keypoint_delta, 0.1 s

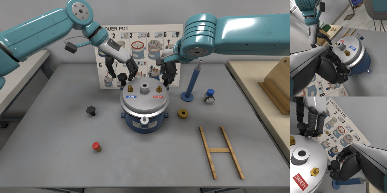R 83 331 381, 1 100 0, -19 0 98, 45, tips 14 16 124, 22 75 125, 4 76 126. L -86 332 379, -2 100 0, -99 -1 14, 46, tips 15 -16 124, 21 -77 125, 4 -76 125. Base. Head 0 50. Camera 1278, 0 77 64, 100 0 0

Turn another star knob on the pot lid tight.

R501500499521500515474500485t501502501i500500500m500500500 L499500499509501475496499528t500498500i500500500m500500500 B500500500
